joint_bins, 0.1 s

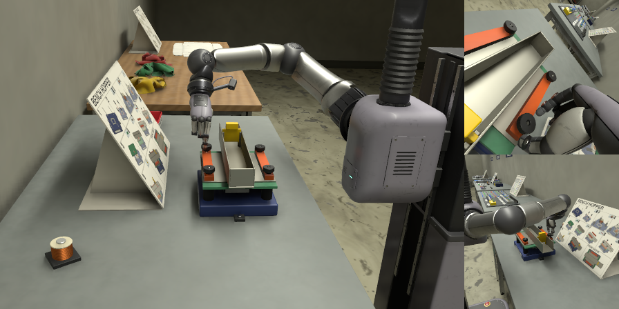R joints 134 64 53 102 -41 -71 -61, 439 -176 123, 0 -2 -100, 5 100 -2, 21, tips 13 16 104, 13 63 105, 5 36 58, -8 34 51. Torso joints 633. Base. Camera 480 878 522, -10 -92 -38, -100 9 4

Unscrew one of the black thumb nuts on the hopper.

144 134 117 145 97 139 186 65 128 128 128 128 128 128 128 128 128 128 128 129 128 128 128 128
